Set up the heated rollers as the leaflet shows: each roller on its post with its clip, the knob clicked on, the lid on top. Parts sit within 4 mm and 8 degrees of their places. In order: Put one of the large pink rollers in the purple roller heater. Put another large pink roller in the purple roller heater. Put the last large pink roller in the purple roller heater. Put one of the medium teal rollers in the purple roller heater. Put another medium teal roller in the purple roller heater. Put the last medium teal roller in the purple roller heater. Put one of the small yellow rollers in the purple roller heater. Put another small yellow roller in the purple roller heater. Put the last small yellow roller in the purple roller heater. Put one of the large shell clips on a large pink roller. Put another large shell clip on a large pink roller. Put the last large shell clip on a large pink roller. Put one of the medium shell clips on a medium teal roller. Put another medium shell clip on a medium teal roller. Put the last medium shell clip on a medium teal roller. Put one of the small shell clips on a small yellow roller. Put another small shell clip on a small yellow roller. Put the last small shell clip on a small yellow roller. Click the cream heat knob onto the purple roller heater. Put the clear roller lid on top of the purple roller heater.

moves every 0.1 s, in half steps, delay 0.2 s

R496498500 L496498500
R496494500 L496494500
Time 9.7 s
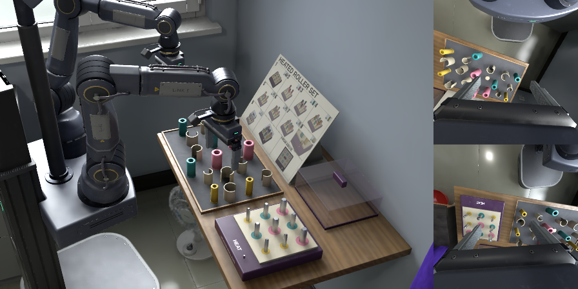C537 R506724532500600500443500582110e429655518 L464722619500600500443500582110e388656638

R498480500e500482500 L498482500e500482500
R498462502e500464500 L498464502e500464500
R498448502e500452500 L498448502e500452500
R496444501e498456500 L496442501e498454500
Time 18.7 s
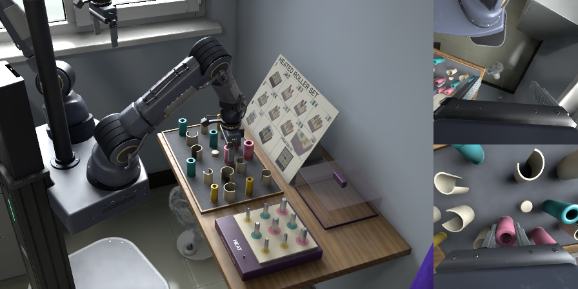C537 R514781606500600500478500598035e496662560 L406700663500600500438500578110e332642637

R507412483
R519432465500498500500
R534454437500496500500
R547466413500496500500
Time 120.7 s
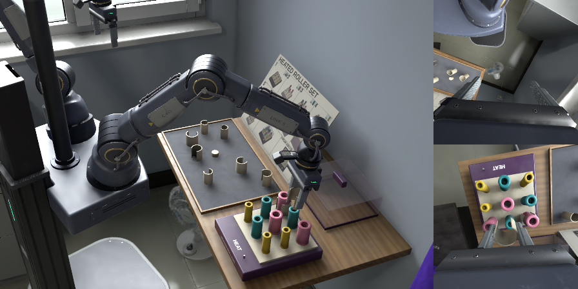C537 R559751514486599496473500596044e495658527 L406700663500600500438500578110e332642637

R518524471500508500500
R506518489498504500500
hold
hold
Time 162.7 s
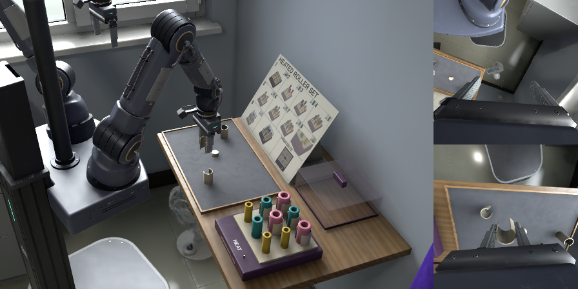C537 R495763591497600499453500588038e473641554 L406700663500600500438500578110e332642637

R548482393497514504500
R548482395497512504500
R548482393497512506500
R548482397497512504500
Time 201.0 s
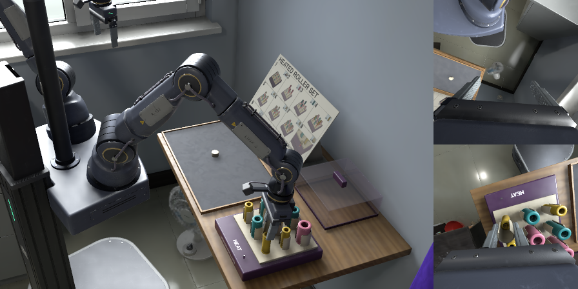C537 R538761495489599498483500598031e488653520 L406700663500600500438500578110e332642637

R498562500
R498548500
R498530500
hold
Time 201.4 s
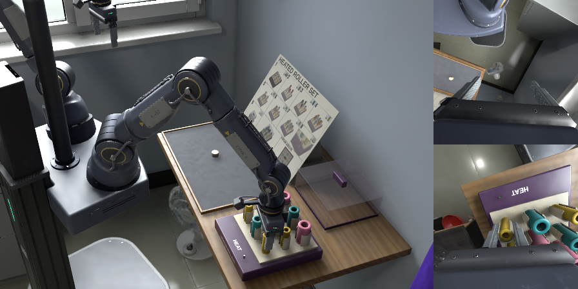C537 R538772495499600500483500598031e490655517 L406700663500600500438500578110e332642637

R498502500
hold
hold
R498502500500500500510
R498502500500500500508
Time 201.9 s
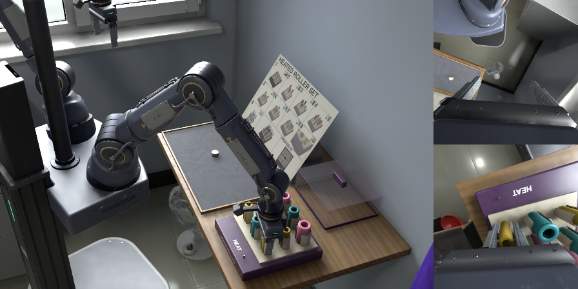C537 R538775495499600500483500598031e492657517 L406700663500600500438500578110e332642637

hold
hold
R498498500
hold
hold
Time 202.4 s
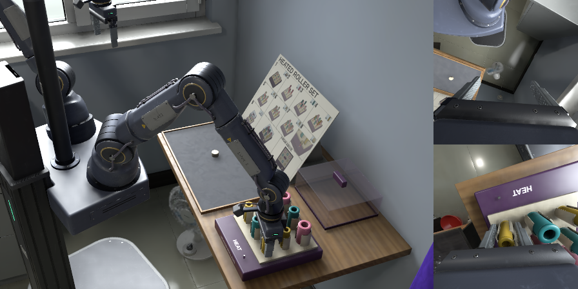C537 R538776495499600500483500598039e492658516 L406700663500600500438500578110e332642637

hold
R498470500
R498440500
R498418502
R497414508
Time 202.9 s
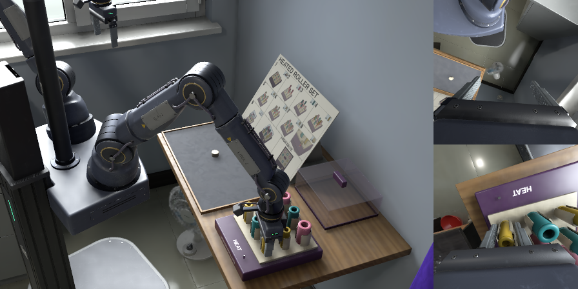C537 R538774495499600500483500598039e491657517 L406700663500600500438500578110e332642637

R491428527
R482448554500498500500
R472476584500496500500
R469492600500496500500
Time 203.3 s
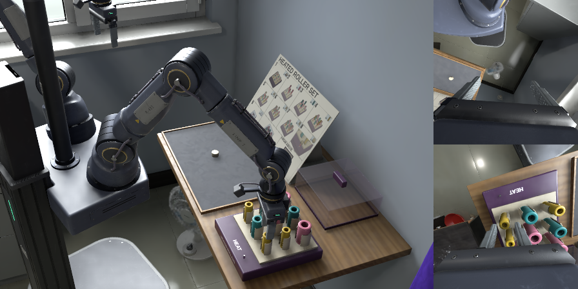C537 R537758497500600500483500598039e482648519 L406700663500600500438500578110e332642637

R467502610500494500500
R465504613
R465506612502496500500
R466506610502494500500
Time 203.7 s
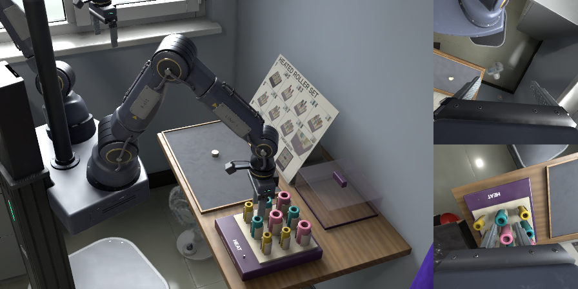C537 R531755516500600500480500598039e475643523 L406700663500600500438500578110e332642637

R465506612
R465506613500494500500
R465506612
R465506612500494500500
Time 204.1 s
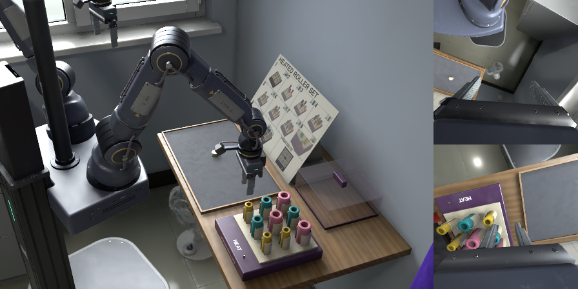C537 R525757539500600500476500597039e473640528 L406700663500600500438500578110e332642637

R466506610502494500500
R466506610
R465506612502496500500
R465506613500494500500
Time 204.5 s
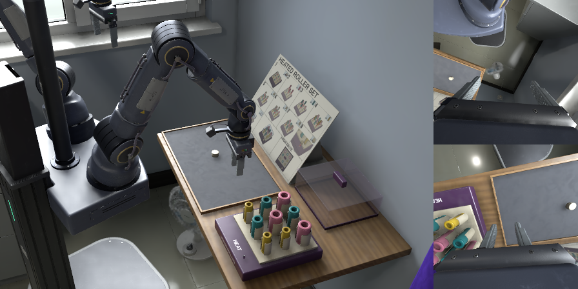C537 R518758562500600499473500596039e474640536 L406700663500600500438500578110e332642637

R466510606500494500500
R468516606
R469522600502496500500
R469528600502494498500
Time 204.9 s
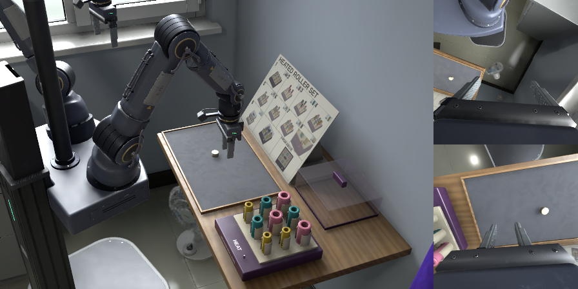C537 R511760585500600499469501595039e476642549 L406700663500600500438500578110e332642637

R471540590
R475552581502496500500
R481562560
R487564538
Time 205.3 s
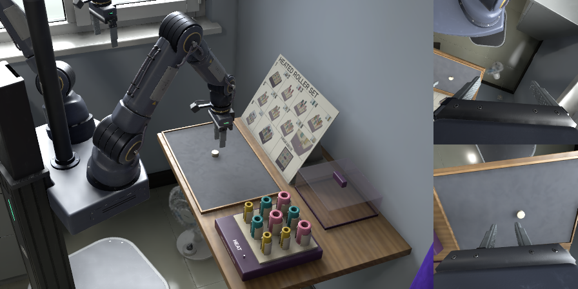C537 R505766606500600500466500594039e477647565 L406700663500600500438500578110e332642637

R492552519
R497530506
R500512500
hold
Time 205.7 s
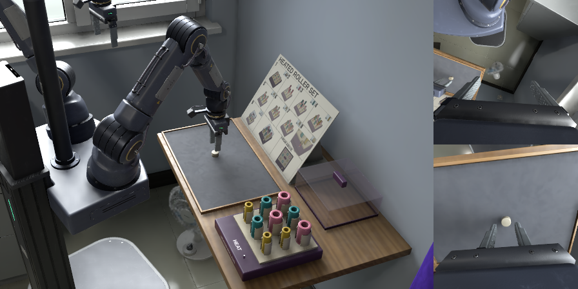C537 R502779615499600500465500594039e480655577 L406700663500600500438500578110e332642637

hold
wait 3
R501498496
hold
hold
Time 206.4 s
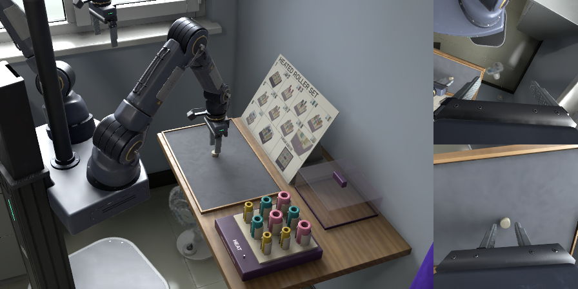C537 R502781616500600500465500594039e481656578 L405700663500600500438500578110e332642637

R500500498
hold
R500502498
R498520498
R498536498
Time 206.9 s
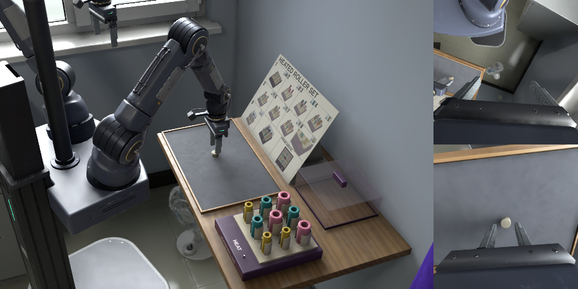C537 R502781615500600500465500594039e481656578 L406700663500600500438500578110e332642637

R498536498
R500522500500500498478
R498510498
R498504498
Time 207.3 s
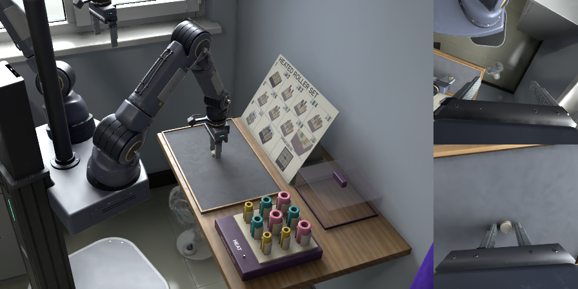C537 R502787615500600500465500594039e483660580 L406700663500600500438500578110e332642637

hold
hold
hold
hold
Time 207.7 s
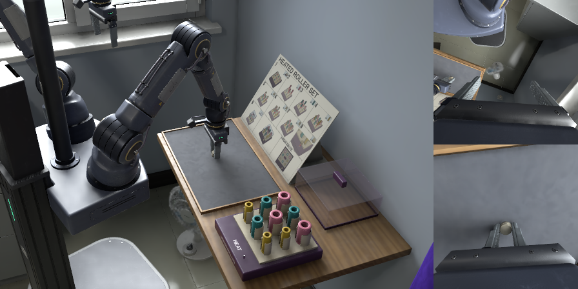C537 R502788615500600501465500594025e483661581 L405700663500600500438500578110e332642637

R500498498500498500490
hold
R498498500500500500500
R498500500
hold
R500484498
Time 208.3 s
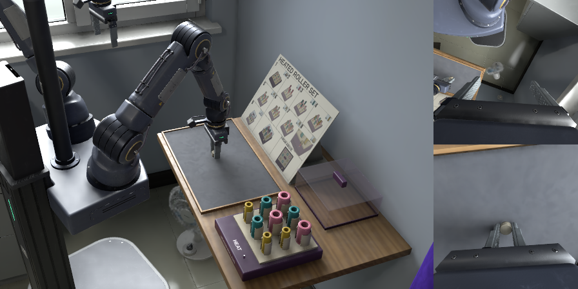C537 R502788615500600500465500594025e483661581 L406700663500600500438500578110e332642637

R501458496
R501430486
R504412468
R508408445
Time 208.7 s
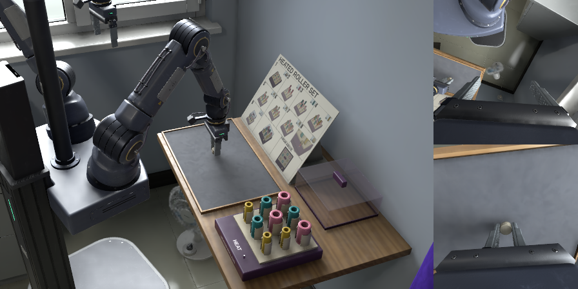C537 R502783615500600500465500594025e482658580 L406700663500600500438500578110e332642637

R510418423
R513438409
R517450397
R518462393
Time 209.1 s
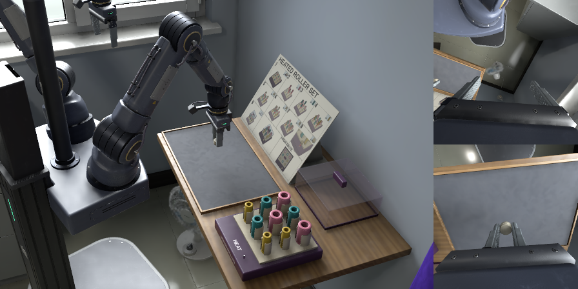C537 R504765603501600501465500594025e477647564 L405700663500600500438500578110e332642637

R516468389
R516476389
R517482387
R517488387
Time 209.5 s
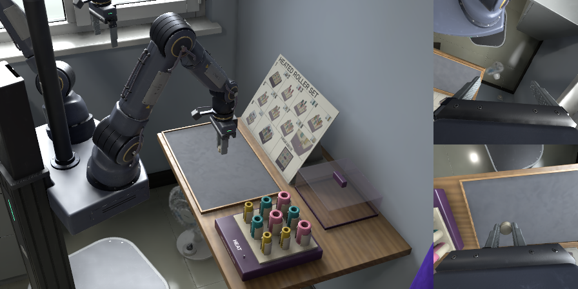C537 R508758581500600501465499594025e473640546 L406700663500600500438500578110e332642637

R517490387
R517492387
R517496387
R517496387
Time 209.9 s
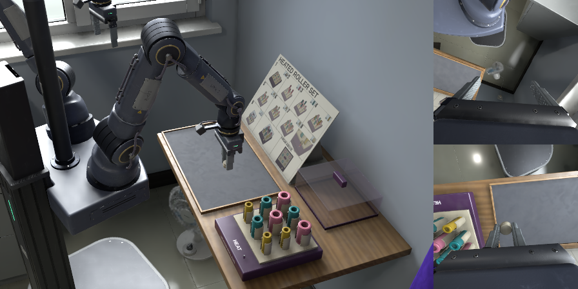C537 R511755559500600501465499594025e468638532 L406700663500600500438500578110e332642637

R517496387
R517496387
R517496385
R517496387
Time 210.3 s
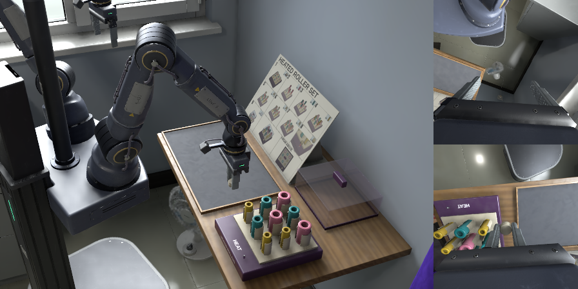C537 R515755535500600501465499594025e465637524 L406700663500600500438500578110e332642637

R516496389
R517498387
R516498389
R517506397
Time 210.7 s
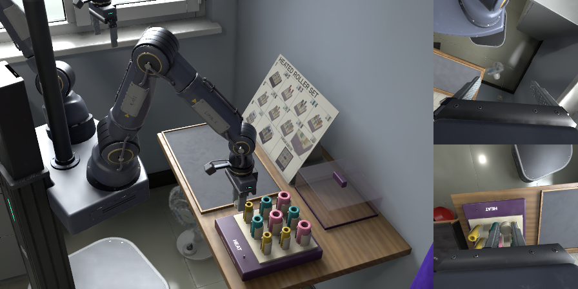C537 R519754512500600501465499594025e465638520 L406700663500600500438500578110e332642637

R514520413
R507536438
R504550468498500500500
R500548490
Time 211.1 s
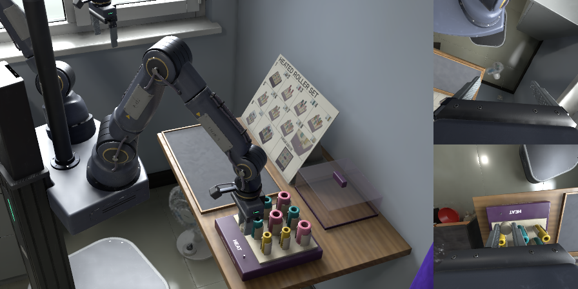C537 R522757492500600501465499594025e472642518 L406700663500600500438500578110e332642637

R500534500
R498516500
hold
hold
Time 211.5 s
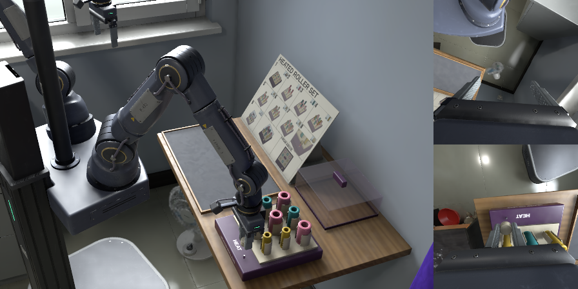C537 R523765490500600500465500594025e479647517 L406700663500600500438500578110e332642637

hold
hold
hold
R498498502
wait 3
R498516502
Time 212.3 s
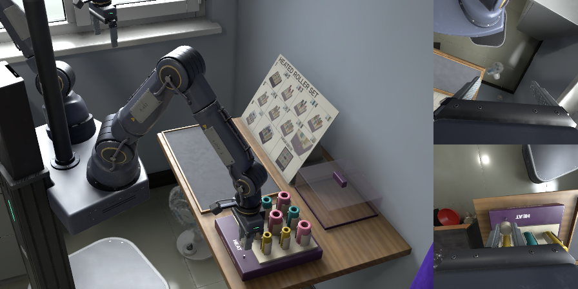C537 R522766490500600500465500594025e480647517 L406700663500600500438500578110e332642637

R498534502
R498544500
R500544500
R500534500
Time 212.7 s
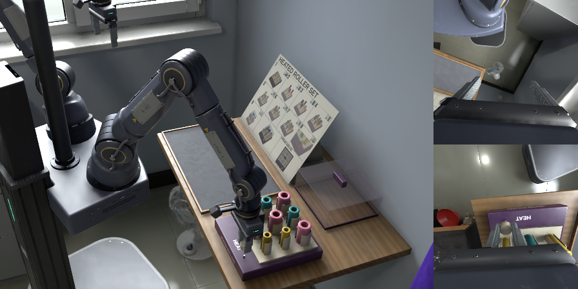C537 R522770490500600500465500594025e482649516 L406700663500600500438500578110e332642637

R498524500
R498514500
R498508502
R498504502
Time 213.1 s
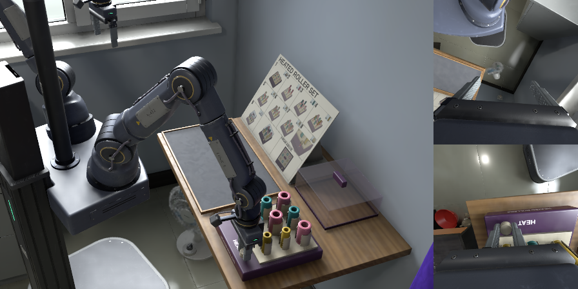C537 R522777490500600500465500594025e486653515 L406700663500600500438500578110e332642637

hold
hold
hold
R498506500
R498514500
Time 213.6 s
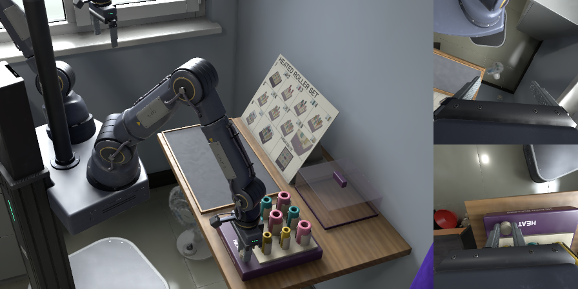C537 R522778490500600500465500594025e487654515 L406700663500600500438500578110e332642637

R498518500
R498514500
R498514500
hold
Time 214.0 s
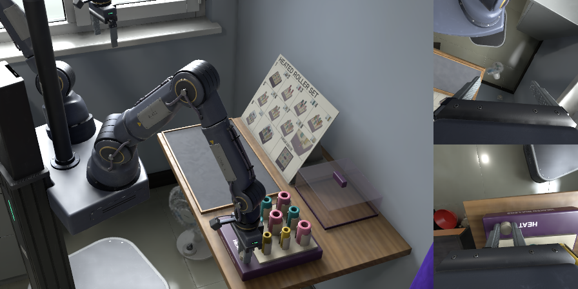C537 R522780490500600500465500594025e488655514 L406700663500600500438500578110e332642637

hold
R498508500
R498502500
R498498500
R498496500
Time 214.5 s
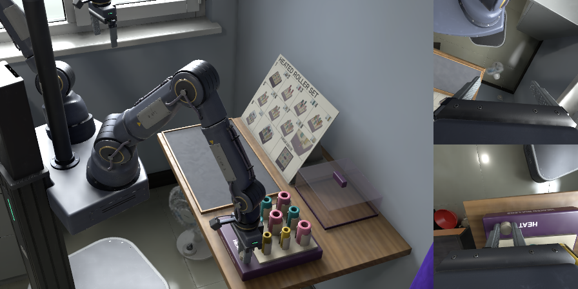C537 R522780490500600500465500594025e488655514 L405700663500600500438500578110e332642637

hold
R498494500
hold
hold
R498496500500500500519
R498498500
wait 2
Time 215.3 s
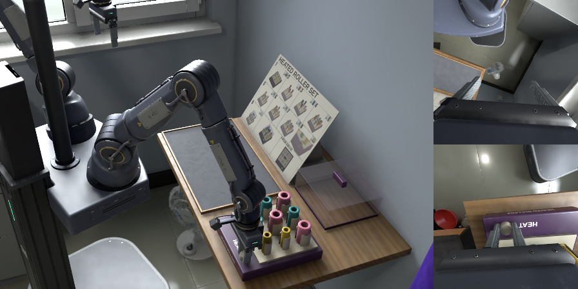C537 R522780490500600500465500594025e488655514 L406700663500600500438500578110e332642637

hold
hold
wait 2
R498472500
R498444500
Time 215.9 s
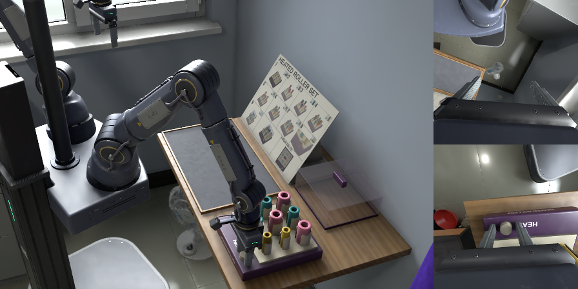C537 R522780490500600500465500594044e488655514 L406700663500600500438500578110e332642637

R498414500
R499404504
R508412510
R521432520502500498505
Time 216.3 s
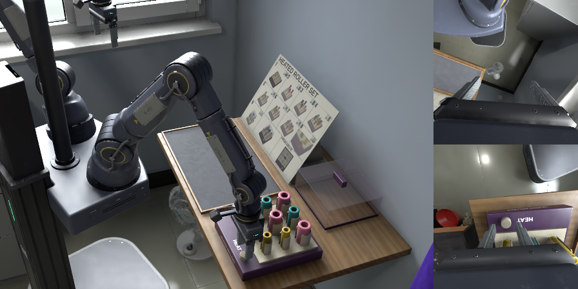C537 R522770490500600500465500594044e482649516 L406700663500600500438500578110e332642637

R546456539503500494500
R568470559504500491509
R582486574504500489500
R587492577504500489504
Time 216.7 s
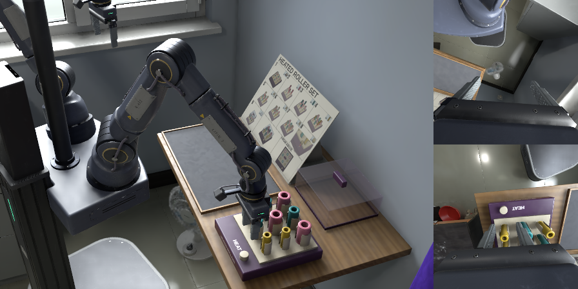C537 R527755494502600501465500594049e474643518 L406700663500600500438500578110e332642637

R585496577504500489500
R585496577505500487505
R584496574505500487500
R586496575504500489504
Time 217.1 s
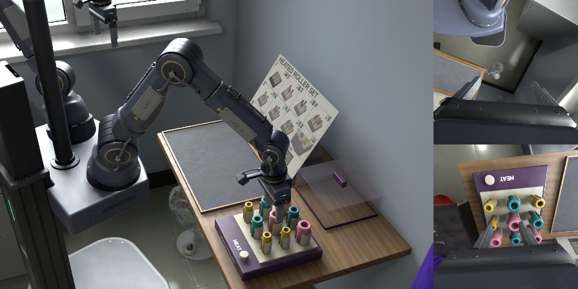C537 R545753510510599503465500594057e480646523 L406700663500600500438500578110e332642637

R587496577504500489500
R585496577505502487504
R587494577506502487500
R587494577506500487504
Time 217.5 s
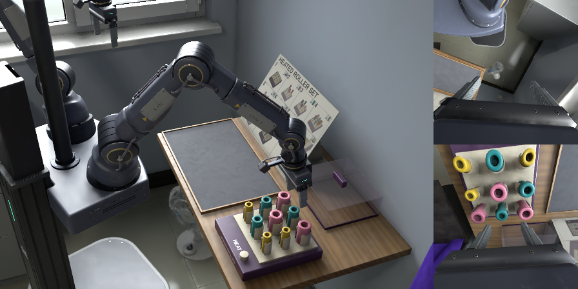C537 R562753525517598506465500594066e488651528 L406700663500600500438500578110e332642637

R586494575505500487500
R585494577505500487504
R584496574505500487500
R581502570504500489500
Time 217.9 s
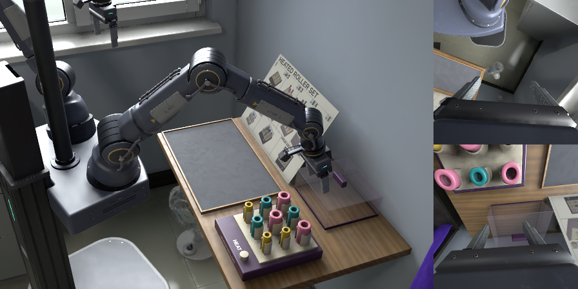C537 R581752541526596510466500594074e497658535 L406700663500600500438500578110e332642637

R566514559504500491500
R550526548504500491500
R528526524
R511518508501500496503
